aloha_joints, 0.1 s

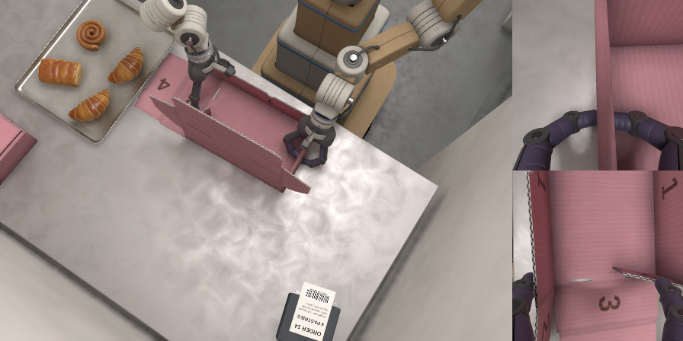R joints 48 19 -54 74 -75 -37 124, 429 -129 75, 15 25 -96, 99 -6 14, 126, tips 0 -75 146, 0 74 147. L joints 9 -5 -32 78 33 -56 92, 453 143 12, 54 3 -84, 3 -100 -2, 3, tips 0 16 128, 0 -4 134. Torso joints 667. Base. Camera 780 220 1360, -18 -12 -98, -52 85 -1
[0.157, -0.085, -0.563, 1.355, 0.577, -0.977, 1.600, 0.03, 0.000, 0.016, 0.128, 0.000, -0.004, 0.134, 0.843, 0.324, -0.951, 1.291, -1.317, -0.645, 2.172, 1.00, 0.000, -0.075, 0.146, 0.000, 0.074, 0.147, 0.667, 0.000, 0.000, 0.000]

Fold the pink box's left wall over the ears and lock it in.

[0.173, -0.094, -0.586, 1.335, 0.607, -0.973, 1.599, 0.00, 0.000, -0.001, 0.115, 0.000, 0.021, 0.113, 0.857, 0.301, -0.957, 1.215, -1.331, -0.610, 2.149, 0.93, 0.000, -0.074, 0.146, 0.000, 0.050, 0.153, 0.667, 0.000, 0.000, 0.000]
